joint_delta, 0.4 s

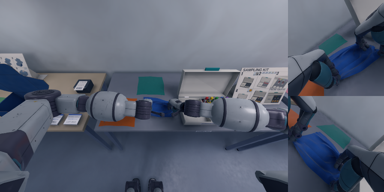R joints 72 65 -95 127 21 -56 73, 521 -214 20, 1 0 -100, 98 19 1, 42, tips 21 27 153, 30 89 155, 6 89 154. L joints 74 34 -95 127 22 -88 92, 493 -27 55, 0 -1 -100, -100 8 0, 0, tips 19 -50 153, 30 -58 153, 5 -60 154. Torso joints 547. Base. Head 0 50. Camera 133 0 672, 64 0 -77, 0 -100 0

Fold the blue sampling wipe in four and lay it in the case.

R498499500498496501502487t500505500i500491500m500492500 L501500500500500500500500t506470487i498517491m501508496 B500500500 E500500
